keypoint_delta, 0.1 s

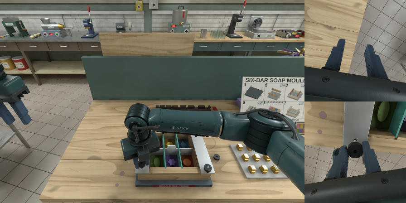R -36 473 290, 0 100 0, 94 0 33, 26. L -371 279 302, 0 100 0, -100 0 0, 36. Base. Head 0 36. Camera 594, 0 59 81, 100 0 0

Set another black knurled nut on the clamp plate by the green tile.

R499502500523501508476501491 L500500500 B500500500
